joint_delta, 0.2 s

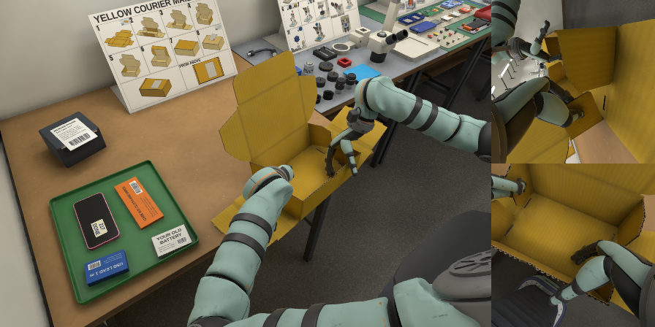R joints 39 22 -27 93 91 -117 93, 435 -62 40, -61 37 -69, 77 9 -63, 68, tips 14 -2 106, 18 79 106, 5 78 105. L joints 38 49 -50 108 50 -37 -33, 516 112 53, 72 -1 -70, 1 100 -1, 0, tips 15 -34 103, 18 -42 106, 6 -42 104. Torso joints 230. Base. Camera 117 458 647, 57 -40 -72, -57 -82 0

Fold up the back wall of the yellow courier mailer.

R500498499494498501496502t499499500i500502499m499503500 L512497486478512510483500t505466477i496528483m498510494 B500500500
